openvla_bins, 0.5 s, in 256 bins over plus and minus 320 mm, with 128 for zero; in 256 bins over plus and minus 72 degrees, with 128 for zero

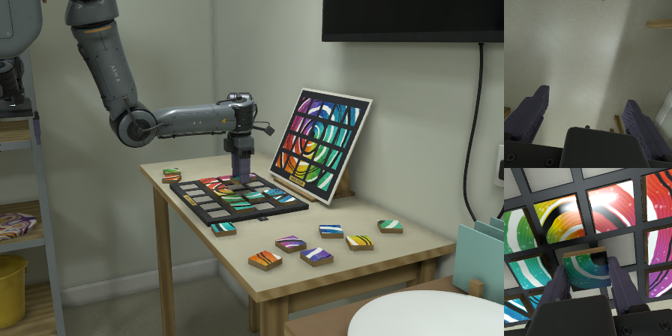R -33 23 1391, 1 96 26, -38 -24 89, 49. L -669 -75 1357, 1 96 26, 91 -12 40, 94. Base. Camera 1246, -1 -96 -26

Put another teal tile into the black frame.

132 130 123 128 125 127 117 128 128 128 128 128 128 255 128 128 128
